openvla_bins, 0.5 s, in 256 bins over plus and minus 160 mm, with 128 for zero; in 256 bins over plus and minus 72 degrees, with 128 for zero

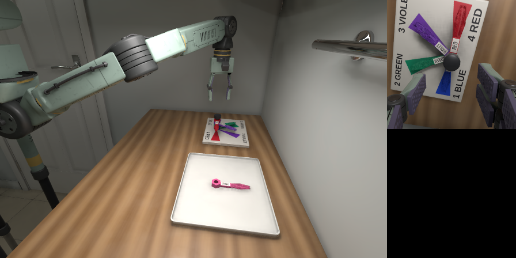R 105 -137 774, -1 89 45, -100 1 -5, 60. Base. Camera 388, 1 -89 -45

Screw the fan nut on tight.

done
